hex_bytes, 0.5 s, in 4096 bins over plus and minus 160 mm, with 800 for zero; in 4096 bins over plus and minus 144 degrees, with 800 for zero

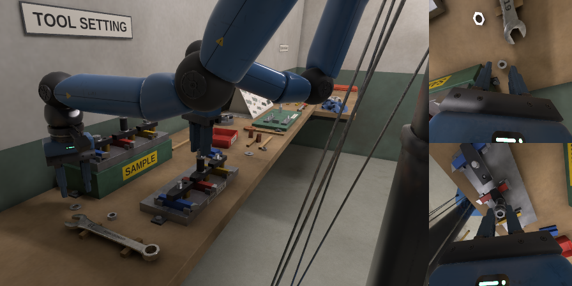R -29 251 673, 0 100 0, -69 0 72, 27. L -312 319 577, 0 100 1, -83 0 -55, 38. Base. Camera 375, 1 33 94, 100 -3 0

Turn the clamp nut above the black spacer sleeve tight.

8048088028017FD489B6880080080080080080097C800800800
